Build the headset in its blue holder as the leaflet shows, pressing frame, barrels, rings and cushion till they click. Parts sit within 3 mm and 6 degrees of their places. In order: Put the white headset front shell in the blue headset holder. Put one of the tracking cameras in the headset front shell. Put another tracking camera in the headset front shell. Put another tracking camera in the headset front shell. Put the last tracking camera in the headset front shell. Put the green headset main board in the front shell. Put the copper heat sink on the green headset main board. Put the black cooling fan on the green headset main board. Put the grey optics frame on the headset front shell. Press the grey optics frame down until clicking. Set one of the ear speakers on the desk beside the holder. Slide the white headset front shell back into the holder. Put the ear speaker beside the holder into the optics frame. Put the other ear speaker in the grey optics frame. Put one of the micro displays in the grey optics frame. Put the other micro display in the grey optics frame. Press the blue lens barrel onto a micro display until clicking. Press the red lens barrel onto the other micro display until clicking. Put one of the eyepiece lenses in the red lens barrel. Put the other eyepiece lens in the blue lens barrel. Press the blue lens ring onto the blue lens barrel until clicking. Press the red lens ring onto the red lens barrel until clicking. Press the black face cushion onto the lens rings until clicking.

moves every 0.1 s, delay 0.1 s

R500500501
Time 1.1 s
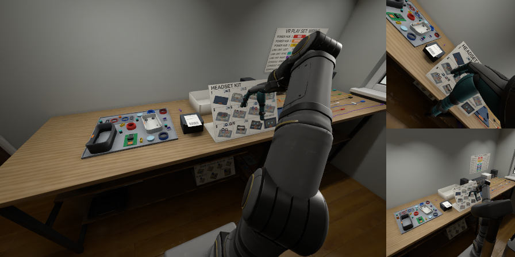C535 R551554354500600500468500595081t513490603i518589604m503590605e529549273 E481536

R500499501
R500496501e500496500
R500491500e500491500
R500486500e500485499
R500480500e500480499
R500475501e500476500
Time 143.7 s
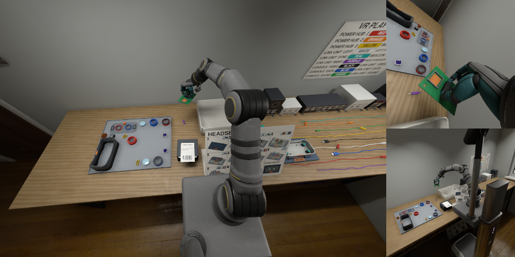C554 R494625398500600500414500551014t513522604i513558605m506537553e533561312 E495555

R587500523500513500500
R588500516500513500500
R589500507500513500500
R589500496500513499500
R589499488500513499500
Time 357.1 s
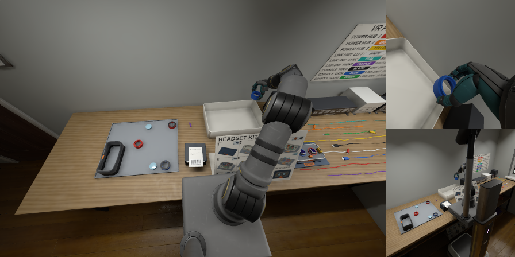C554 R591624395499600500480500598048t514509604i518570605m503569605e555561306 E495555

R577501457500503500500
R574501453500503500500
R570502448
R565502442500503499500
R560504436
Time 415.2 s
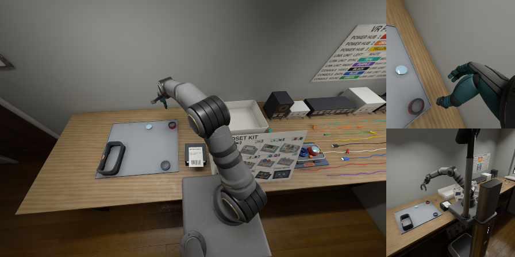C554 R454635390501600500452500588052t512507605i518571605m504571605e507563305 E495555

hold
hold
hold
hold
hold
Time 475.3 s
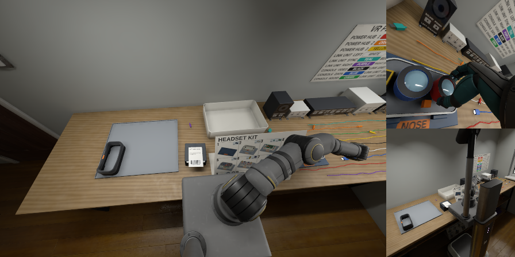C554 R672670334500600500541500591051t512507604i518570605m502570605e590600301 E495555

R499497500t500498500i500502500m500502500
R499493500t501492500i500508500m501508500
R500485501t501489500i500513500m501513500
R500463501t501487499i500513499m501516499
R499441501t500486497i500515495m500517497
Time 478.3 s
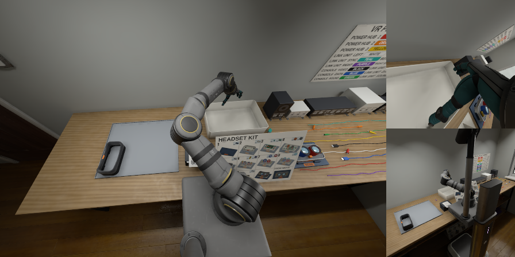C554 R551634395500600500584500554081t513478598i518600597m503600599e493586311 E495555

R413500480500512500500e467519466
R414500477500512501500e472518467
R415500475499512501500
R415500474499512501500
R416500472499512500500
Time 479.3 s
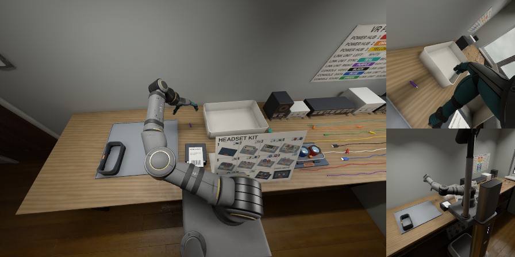C554 R486635373501600501597499524081t513478598i518600597m503600599e474598288 E495555

R436505438499514501500
R438507437499514501500
R440513439499513501500e497495479
R450531449499510501500e497499485
R461550461499507501500
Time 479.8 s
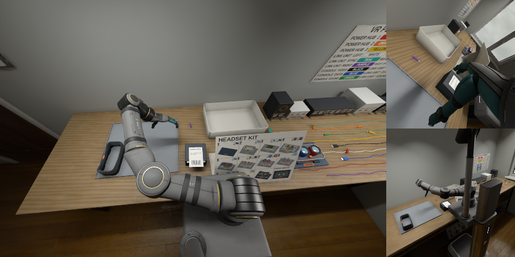C554 R461638349500600501600499506081t513478598i518600597m503600599e471599276 E495555

R476569476
R488576487
R496559495499501501500
R500535498
hold
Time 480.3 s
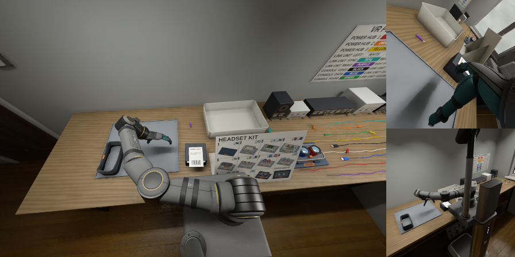C554 R453662341500600500600500502081t513478598i518600597m503600599e470605273 E495555

hold
hold
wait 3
R502499501
hold
hold
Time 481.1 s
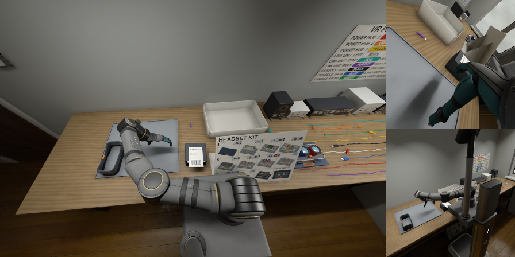C554 R453664341500600500600500501081t513478598i518600597m503600599e470606273 E495555

hold
hold
B499506500
B498517500
B497530500
B496541500
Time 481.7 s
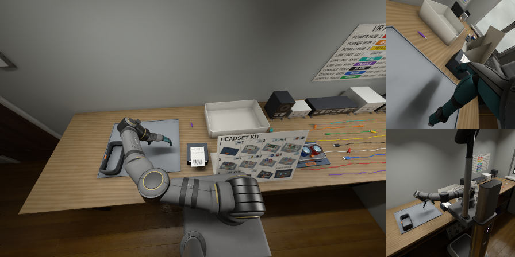C554 R452664341500600500600500501081t513478598i518600597m503600599e471606273 E495555

B495550501
B494557501
B493562500
B493565500
B493565501
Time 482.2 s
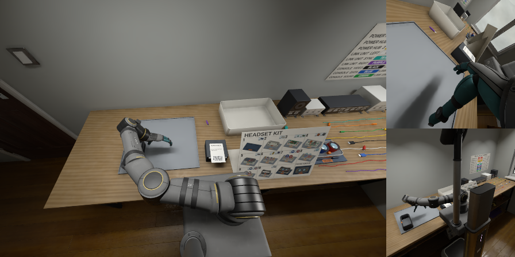C554 R453664341500600500600500501081t513478598i518600597m503600599e473606274 E495555

B493562501
B493557500
B494550500
B496541500
B497530500
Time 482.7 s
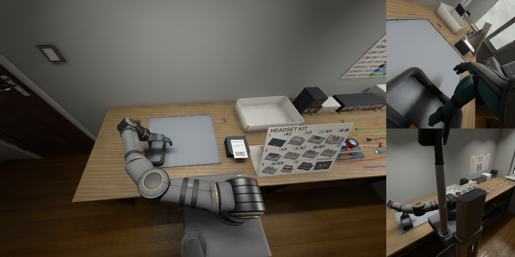C554 R453664341500600500600500501081t513478598i518600597m503600599e473606274 E495555

B498519500
hold
hold
hold
hold
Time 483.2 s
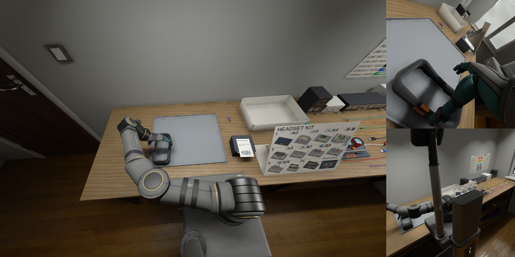C554 R453664341500600500600500501081t513478598i518600597m503600599e470606273 E495555

hold
hold
R502513501
R503525501
R503531501500499500500
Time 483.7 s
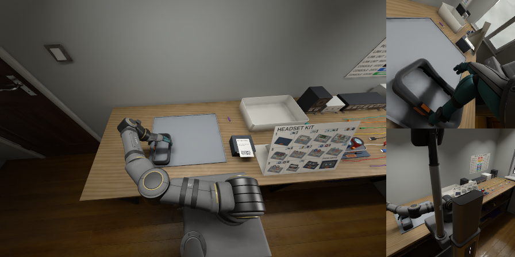C554 R453665341500600500600500501081t513478598i518600597m503600599e470607273 E495555

R503527501
R503518501
R502511501
hold
hold
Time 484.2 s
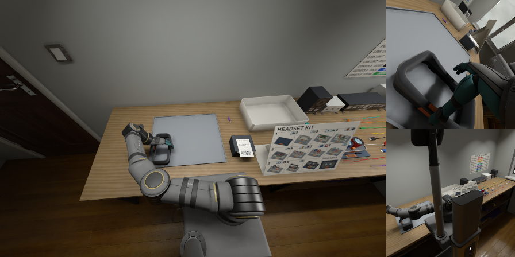C554 R454674341500600500600500502081t513478598i518600597m503600599e470611274 E495555

R501501500
hold
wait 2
R499505501500501500500
R497510501
R497516501
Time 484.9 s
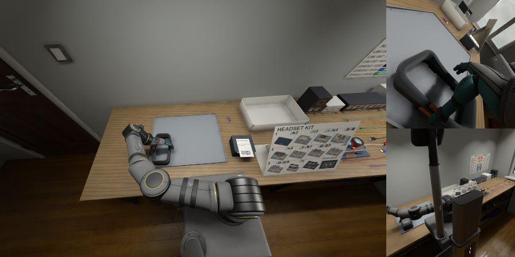C554 R453675341500600500600500502081t513478598i518600597m503600599e470611274 E495555

R498517501500501501500
R499513500
hold
R501503500
hold
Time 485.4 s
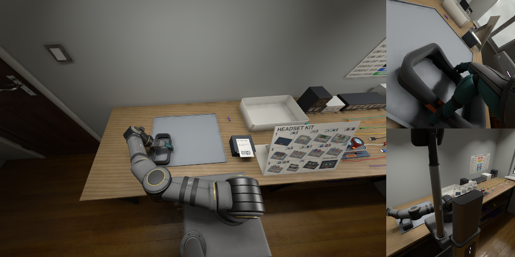C554 R452680341499600500600501501081t513478598i518600597m503600599e471614276 E495555

hold
hold
Rt500502501i500497502m500498502
Rt500506503i500495503m500496503
Ri500495503m500495503
Ri500495503m500495503
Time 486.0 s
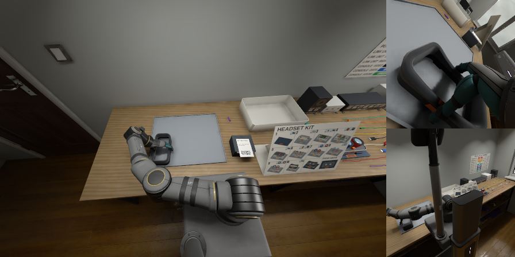C554 R452681341499600500600501501081t513481599i518597599m503598601e471614276 E495555

Rt500497498i500501500m500495503
Rm500495503
Rm500495502
Rm500498500
Rt500504502i500494503m500499500
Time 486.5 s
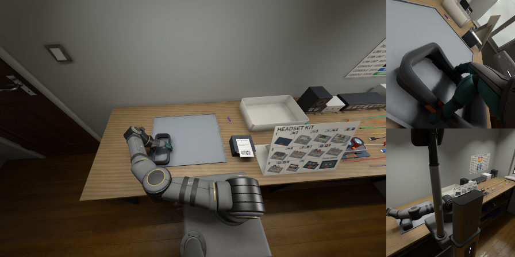C554 R452681341499600500600501501081t513479598i518598600m503591605e471614276 E495555

Rt500508503i500491503m500498500
Rt500511504i500490503m500496500
Rm500495501
R501500501t500508503i500493503m500494502
hold
Rm500495501
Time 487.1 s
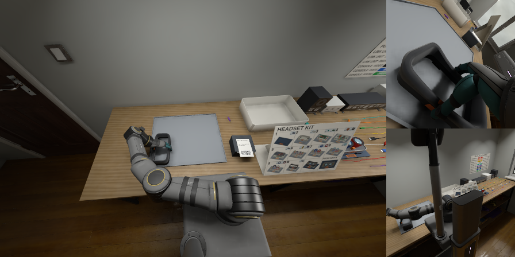C554 R452681341499600500600501501081t512486601i518592602m503589605e471614276 E495555

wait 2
R501494501
R501484501
R501460501t501505501i499491503m500493500e498483494
R501442500t500506501e498477491
R501448500e499479492
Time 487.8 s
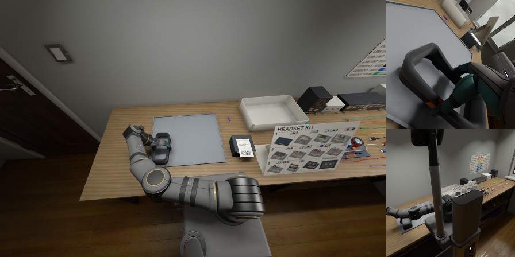C554 R453676342499600500600501501081t513489602i518589604m503586605e470612276 E495555

R501467500
hold
R501495500
hold
hold
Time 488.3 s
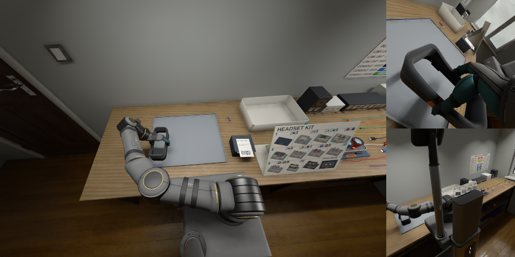C554 R452663341499600500600501501081t513491602i518587605m503584605e470606274 E495555

Rt498507502i500492502m501493500
B499494500
B498484500
B496473500
Ri500496502m500496501 B494463500
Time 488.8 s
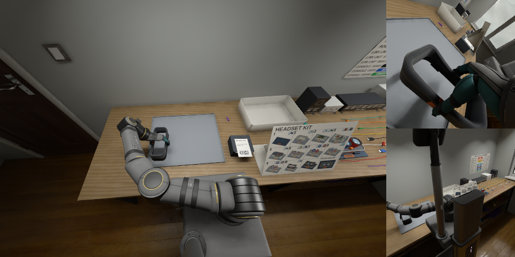C554 R453663341499600500600501501080t512490603i518584605m504582605e469606274 E495555

B492454500
B491446500
B491439501
Rt501507502i499493502 B491435501
B490434500
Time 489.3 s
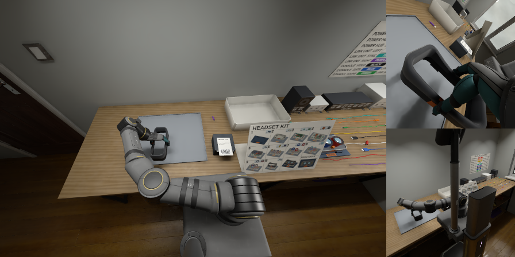C554 R453663341499600500600501501080t512492603i518586605m503581606e467606274 E495555

B489434500
B490436500
B491440501
B492446501
B493453500
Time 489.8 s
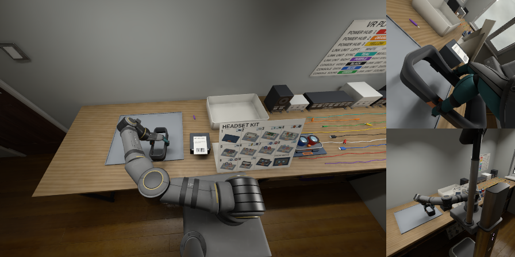C554 R452663341499600500600501501080t512490603i518585606m503580606e467606274 E495555

B494462500
B495473500
B497485500
hold
hold
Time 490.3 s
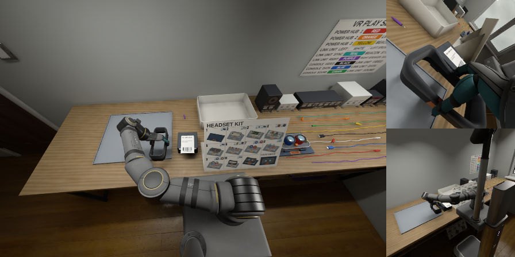C554 R452663341499600500600501501080t512490603i518585606m503580606e469606274 E495555

Rt502509502i499495501m500498500
hold
hold
hold
R514486519500495500500
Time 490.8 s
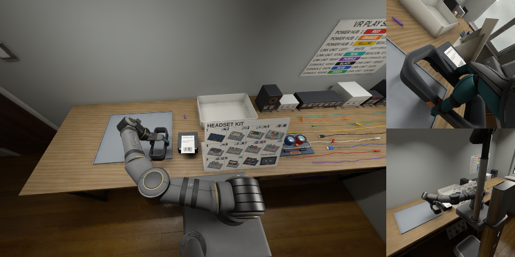C554 R453663341499600500600501501080t513490603i517584606m503579606e470606274 E495555

R527473537500490500500
R538462553500487500500
R543458559500485500500t499509502i500496501
R544457561500484500500
R545457561501484500500e509482528
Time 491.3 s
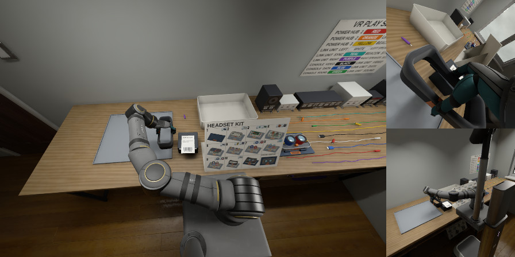C554 R463652357499600500599501515079t513490603i517584606m503579606e471602278 E495555

R545456561501484500500e511485532
R546457560501484500500e514484534
R549460559501484499500
R554465557501484499500
R563473551501484500500
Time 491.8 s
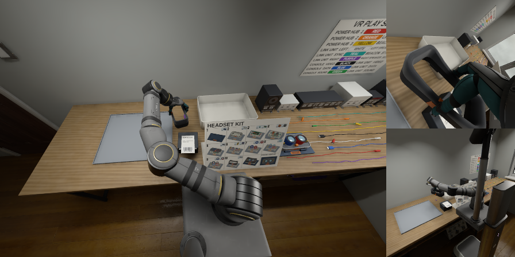C554 R481636380499600500593501536079t512490603i517584606m503579606e476594290 E495555

R570482545501483500500
R576490539501483500500e516484519
R579496535501483500500e518485520
R581499533501483500500e522485523
R582501532501483500500
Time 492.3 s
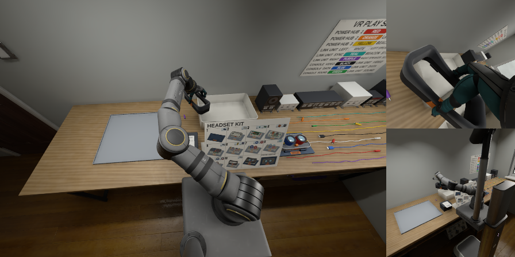C554 R508631396499600500583501556079t512490603i517584606m503579606e483588300 E495555

R582501531501483500500
R582501528501483500500
R584500521501483500500
R585500512501484500500e544478522
R586500501501484500500e545475516
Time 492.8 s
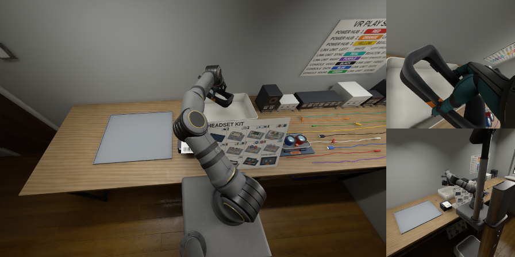C554 R540631407499600499568501573079t512490603i517584606m503579606e496581311 E495555

R586500492501484500500e548473511
R586500487501484500500e553472508
R586500484501484500500e558475506
R585500483501484499500e562481506
R585500482501483499500e564488505
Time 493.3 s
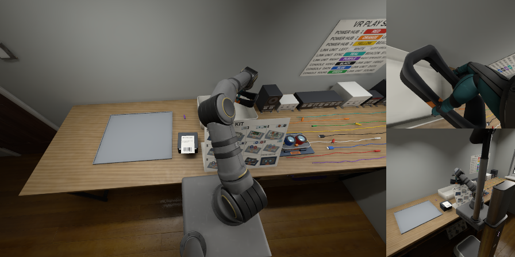C554 R573632404499600500551501586079t512490603i517584606m503579606e516571317 E495555

R584500480501483499500e565494504
R583500476501483500500e565500502
R580500469501484500500
R576501460501484500500
R572502452501484500500
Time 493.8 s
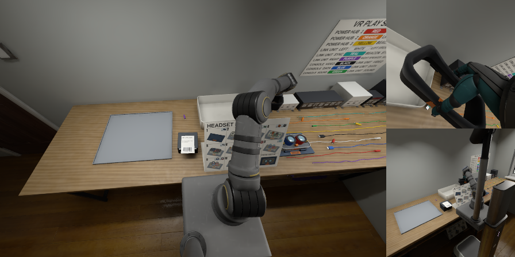C554 R605632394499600500531500595079t512490603i517584606m503579606e540568318 E495555

R568503447501483500500
R566504444500483500500
R564504443500483500500
R564504442500484500500
R563507442501484500500
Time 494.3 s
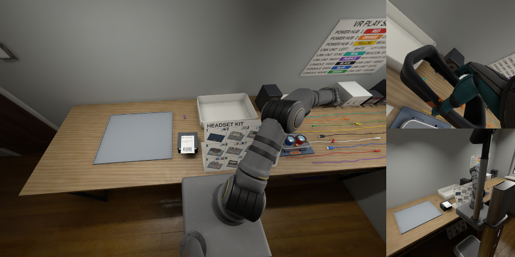C554 R631634374499600500508500600079t512490603i517584606m503579606e562571313 E495555

R560517445501485500500
R553531450500487500500
R538550464500491500500
R523564477e526544492
R510563489
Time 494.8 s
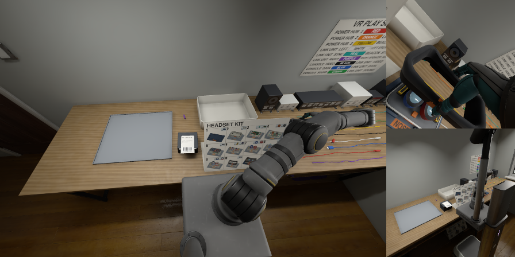C554 R651644355499600500491500600079t512490603i517584606m503579606e583585304 E495555

R503553496
R500536499
R499523500
hold
hold
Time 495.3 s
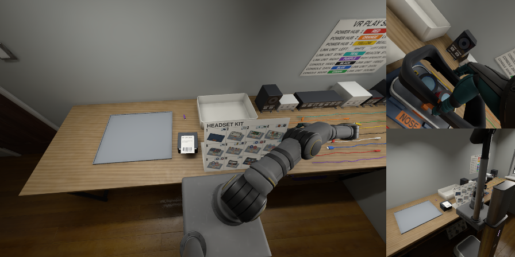C554 R653662353499600500490499599080t512490603i518585606m503580606e587595304 E495555

R500501501
hold
hold
hold
hold
